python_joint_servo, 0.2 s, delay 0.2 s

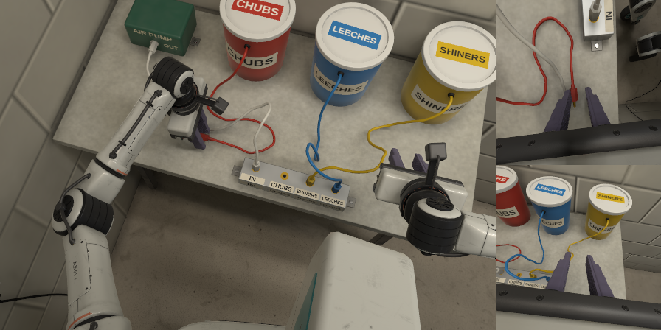R joints 122 51 -104 136 -111 86 -85, 465 -201 246, 67 -10 -74, -16 -99 -1, 32. L joints 62 27 -50 70 64 -101 114, 565 207 35, -2 -12 -99, -99 13 0, 30. Torso joints 331. Base. Camera 122 62 1065, 35 3 -94, 9 -100 0
right.servo_j([2.124, 0.886, -1.816, 2.381, -1.940, 1.493, -1.476])
right.gripper.move(0.032)
left.servo_j([1.078, 0.476, -0.873, 1.219, 1.109, -1.757, 1.988])
left.gripper.move(0.030)
torso.move(0.331)
base.move(0.000, 0.000, 0.000)

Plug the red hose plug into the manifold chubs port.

left.servo_j([1.095, 0.433, -0.885, 1.128, 1.090, -1.725, 1.940])
